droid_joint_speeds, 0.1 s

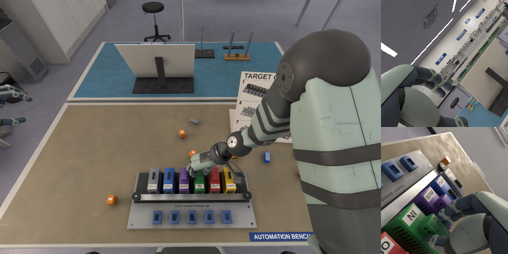R joints 130 -11 -1 123 -46 -1 -79, 359 -29 923, -1 4 -100, -1 100 4, 15, tips 13 25 105, 20 52 105, 6 53 105, -8 36 46. L joints 170 30 -66 117 -78 -8 -59, 422 419 1182, 61 -22 -76, -71 27 -65, 41, tips 12 -12 104, 20 -66 105, 5 -66 105, -8 -34 55. Torso joints 768. Base. Head 0 53. Camera 127 2 1493, 61 0 -80, 0 -100 0

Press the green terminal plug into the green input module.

[-0.22, 0.00, -0.03, -0.10, 0.01, 0.03, -0.15, 1.00, 0.014, 0.059, -0.030, -0.005, -0.032, -0.005, -0.001, -0.033, -0.008, 0.000, 0.000, 0.000, 0.00, -0.01, 0.01, 0.00, 0.01, 0.01, 0.01, 0.48, 0.000, 0.000, 0.000, 0.000, 0.000, 0.000, 0.000, 0.000, 0.000, 0.000, 0.000, 0.000, -0.001, 0.000, 0.000, 0.00, 0.00, 0.00]
